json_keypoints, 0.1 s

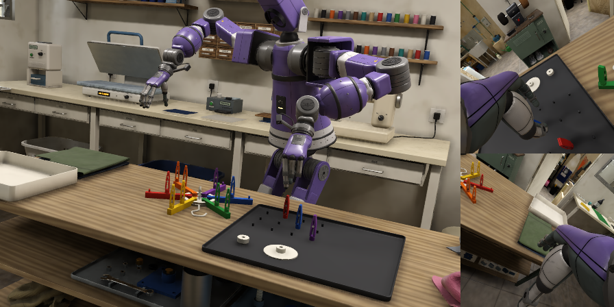R 370 -389 221, 0 0 -100, 95 30 0, 96, tips 15 -12 123, 21 106 124, 4 106 125, -13 107 122. L 421 436 126, 0 1 -100, -83 -56 -1, 21, tips 14 -21 124, 15 -72 126, 6 -43 74, -10 -40 66. Base. Camera 1404 1348 489, -63 -75 -22, -78 62 9
{"right": {"points": [370.5, -389.1, 341.3, 315.0, -406.4, 221.3, 425.8, -372.0, 221.2], "thumb": [15.0, -12.0, 123.1], "index": [21.1, 105.6, 124.2], "middle": [4.0, 106.3, 125.3], "ring": [-12.5, 106.7, 121.6]}, "left": {"points": [421.1, 435.3, 246.5, 404.3, 424.6, 126.4, 438.4, 447.5, 126.6], "thumb": [14.3, -21.5, 123.9], "index": [15.2, -72.3, 125.5], "middle": [6.0, -43.0, 73.9], "ring": [-9.9, -40.0, 65.8]}, "base": [0.0, 0.0, 0.000]}

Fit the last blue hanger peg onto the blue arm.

{"right": {"points": [370.6, -388.7, 341.6, 315.2, -406.5, 221.7, 426.0, -372.0, 221.6]}, "left": {"points": [417.6, 474.8, 238.3, 399.7, 465.1, 118.3, 435.4, 485.1, 118.3], "thumb": [14.4, -21.5, 123.9], "index": [15.1, -72.4, 125.5], "middle": [5.8, -43.5, 73.4], "ring": [-9.9, -39.9, 65.7]}, "base": [0.2, 0.0, 0.000]}
